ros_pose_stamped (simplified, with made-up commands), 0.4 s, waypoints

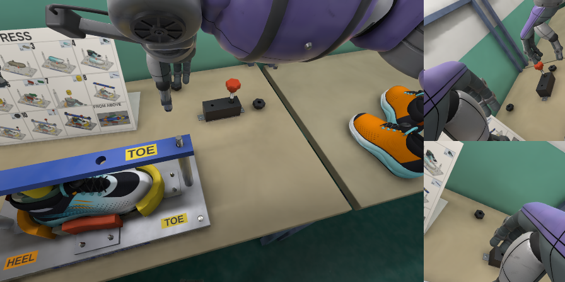R 450 79 251, 1 9 -100, 100 2 1, 55, tips 15 12 125, 21 82 126, 4 82 126, -13 82 122. L 368 314 317, 28 -20 -94, -77 54 -35, 35, tips 15 -22 125, 21 -72 125, 4 -72 125, -12 -72 122. Base. Head 0 54. Camera 163 1 491, 58 0 -81, 0 -100 0
right_pose: {position: {x: 0.4504, y: 0.0792, z: 0.2508}, orientation: {x: -0.698, y: -0.715, z: -0.035, w: 0.030}}
right_gripper: {position: 0.0553}
right_thumb: {thumb_x: 0.0149, thumb_y: 0.0118, thumb_z: 0.1246}
right_index: {index_x: 0.0214, index_y: 0.0822, index_z: 0.1259}
right_middle: {middle_x: 0.0037, middle_y: 0.0819, middle_z: 0.1258}
right_ring: {ring_x: -0.0130, ring_y: 0.0824, ring_z: 0.1216}
left_pose: {position: {x: 0.3675, y: 0.3137, z: 0.3172}, orientation: {x: -0.455, y: 0.873, z: -0.156, w: 0.081}}
left_gripper: {position: 0.0354}
left_thumb: {thumb_x: 0.0148, thumb_y: -0.0217, thumb_z: 0.1247}
left_index: {index_x: 0.0207, index_y: -0.0721, index_z: 0.1252}
left_middle: {middle_x: 0.0041, middle_y: -0.0720, middle_z: 0.1250}
left_ring: {ring_x: -0.0121, ring_y: -0.0721, ring_z: 0.1215}
base: {forward: 0.0000, left: 0.0000, turn_left: 0.000}
head: {pan: 0.000, tilt: 0.950}

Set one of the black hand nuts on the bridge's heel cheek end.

right_pose: {position: {x: 0.4499, y: 0.0787, z: 0.2510}, orientation: {x: -0.697, y: -0.715, z: -0.035, w: 0.029}}
right_thumb: {thumb_x: 0.0150, thumb_y: 0.0119, thumb_z: 0.1247}
right_index: {index_x: 0.0213, index_y: 0.0824, index_z: 0.1259}
right_middle: {middle_x: 0.0037, middle_y: 0.0821, middle_z: 0.1258}
right_ring: {ring_x: -0.0129, ring_y: 0.0826, ring_z: 0.1217}
left_pose: {position: {x: 0.3670, y: 0.3131, z: 0.3176}, orientation: {x: -0.456, y: 0.873, z: -0.156, w: 0.082}}
left_gripper: {position: 0.0358}
left_thumb: {thumb_x: 0.0147, thumb_y: -0.0217, thumb_z: 0.1247}
left_index: {index_x: 0.0207, index_y: -0.0722, index_z: 0.1253}
left_middle: {middle_x: 0.0042, middle_y: -0.0721, middle_z: 0.1249}
left_ring: {ring_x: -0.0121, ring_y: -0.0722, ring_z: 0.1216}
base: {forward: 0.0423, left: -0.0476, turn_left: -0.126}
